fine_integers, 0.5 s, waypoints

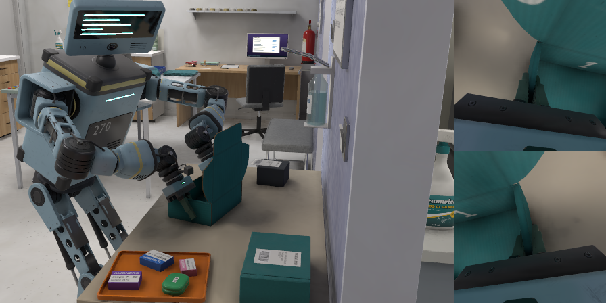R 548 -152 29, 56 -1 -83, -2 -100 0, 9. L 552 83 47, 57 0 -82, -1 -100 0, 8. Base. Camera 1273 -1457 672, -41 87 -28, 91 43 1
54789,-15214,2890,29959,-251,9174,886,55221,8268,4732,-29966,208,-9422,827,0,0,0

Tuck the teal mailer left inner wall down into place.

54764,-15171,2493,29824,-167,9556,0,55317,8534,2532,-29949,210,-9335,813,20,-33,-2
